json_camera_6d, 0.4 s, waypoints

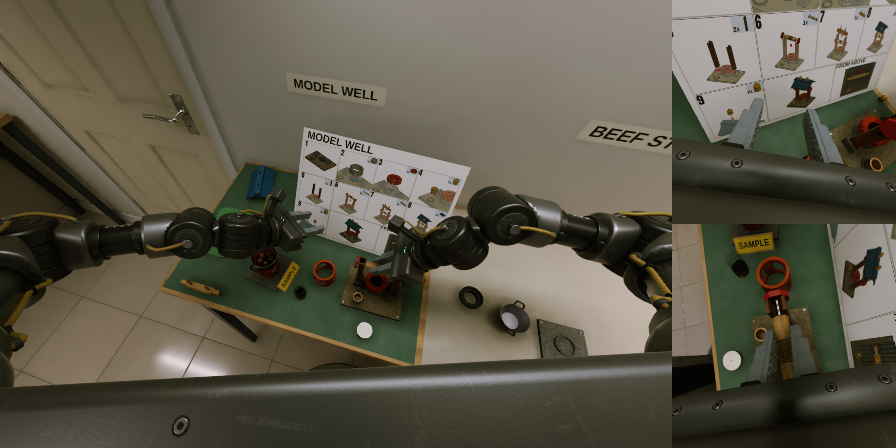R 97 99 632, -57 32 76, 28 -80 54, 16. L -58 -4 685, 64 -13 76, 63 66 -42, 46. Base. Camera 707, 0 -56 -83
{"right": {"position": [0.097, 0.099, 0.632], "rotation": [-0.775, -0.516, -0.365, 0.277, -0.796, 0.538], "gripper": 0.016}, "left": {"position": [-0.058, -0.004, 0.685], "rotation": [0.446, -0.743, -0.499, 0.626, 0.657, -0.419], "gripper": 0.046}, "base": [0.000, 0.000, 0.000]}

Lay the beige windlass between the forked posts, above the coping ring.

{"right": {"position": [0.097, 0.111, 0.650], "rotation": [-0.775, -0.516, -0.365, 0.277, -0.796, 0.538], "gripper": 0.000}, "left": {"position": [-0.059, -0.004, 0.685], "rotation": [0.446, -0.743, -0.499, 0.626, 0.657, -0.419], "gripper": 0.046}, "base": [0.000, 0.000, 0.000]}
